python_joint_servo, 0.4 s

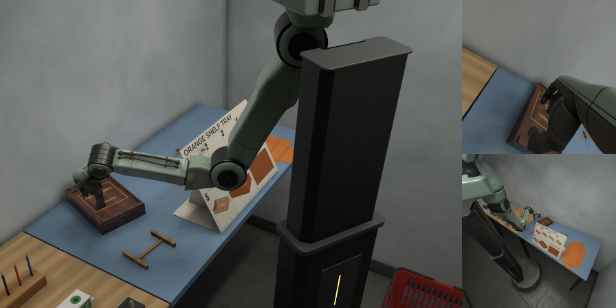R joints -61 18 82 -33 -78 46, 454 465 108, 6 -10 -99, 97 23 4, 38, tips 19 17 138, 20 96 140, 8 52 90, -13 49 79. Torso joints 830. Base. Camera -846 697 1093, 73 -41 -54, -48 -88 2
arm.servo_j([-1.065, 0.316, 1.437, -0.571, -1.359, 0.810])
arm.gripper.move(0.038)
arm.move_thumb(0.019, 0.017, 0.138)
arm.move_index(0.020, 0.096, 0.140)
arm.move_middle(0.008, 0.052, 0.090)
arm.move_ring(-0.013, 0.049, 0.079)
torso.move(0.830)
base.move(0.000, 0.000, 0.000)

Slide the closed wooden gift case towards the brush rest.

arm.servo_j([-1.046, 0.445, 1.142, -0.603, -1.221, 0.870])
